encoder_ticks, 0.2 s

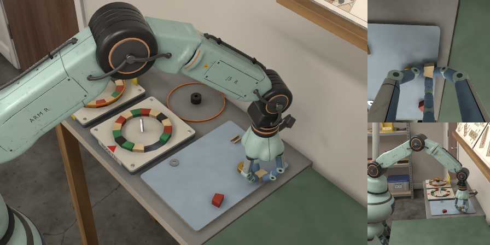R joints 18 47 77 2 50 95, 559 -194 27, 0 -1 -100, -43 -90 1, 16, tips 0 -19 146, 14 10 145, -11 6 144. Torso joints 289. Base. Camera -82 -757 1002, 43 58 -69, 80 -60 -1
2258,2578,2919,2074,2621,3134,16,0,-19,146,14,10,145,-11,6,144,289,0,0,2048

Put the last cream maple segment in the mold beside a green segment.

2258,2578,2919,2074,2621,3134,1,0,-15,144,11,5,143,-11,6,143,289,0,0,2048
